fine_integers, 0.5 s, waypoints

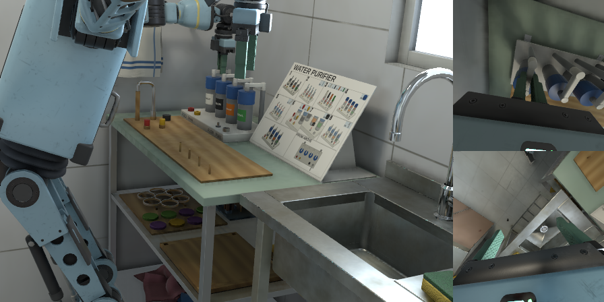R 333 -371 353, -1 0 -100, 42 91 0, 110. L 537 627 183, -1 0 -100, 21 -98 0, 11. Base. Camera -19 -1566 543, 25 93 -28, 97 -24 6
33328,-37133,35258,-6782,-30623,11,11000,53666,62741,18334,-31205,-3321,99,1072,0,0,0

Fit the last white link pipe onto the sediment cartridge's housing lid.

33368,-37080,35281,-6782,-30623,22,11000,53695,62758,17038,-31226,-3305,137,0,2,1,-1
